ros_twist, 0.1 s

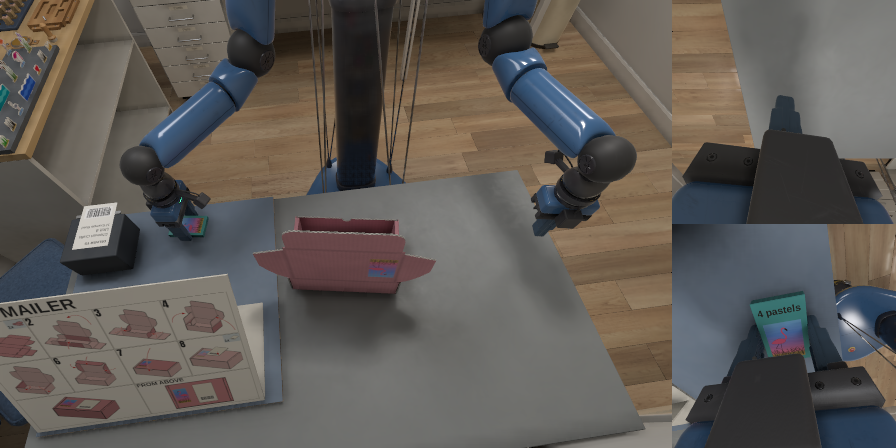R 368 -501 22, 0 0 -100, -99 14 0, 54. L 524 288 90, 0 0 -100, -19 -98 0, 0. Base. Camera 845 -177 761, -50 4 -86, 12 99 -2

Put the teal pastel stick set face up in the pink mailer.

right_twist: {linear: {x: 0.005, y: 0.010, z: 0.065}, angular: {x: 0.00, y: 0.01, z: 0.09}}
right_gripper: {position: 0.051}
left_twist: {linear: {x: 0.000, y: 0.000, z: 0.000}, angular: {x: 0.00, y: 0.00, z: 0.00}}
left_gripper: {position: 0.000}
cmd_vel: {linear: {x: 0.000, y: 0.000}, angular: {z: 0.00}}
